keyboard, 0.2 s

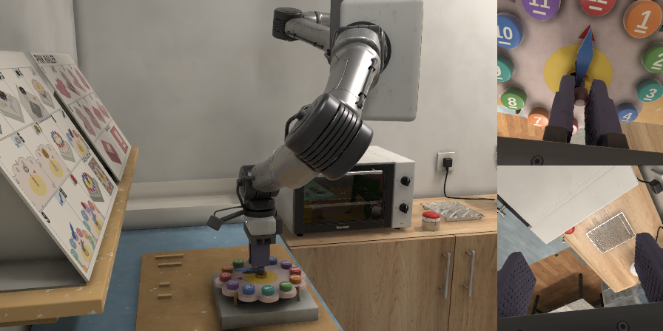R 450 54 1896, 0 100 0, 27 0 96, 94. L 19 428 1012, 0 100 0, -17 0 99, 14. Base. Camera 542, 0 21 98, 100 1 0

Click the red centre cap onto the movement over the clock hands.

L> x14
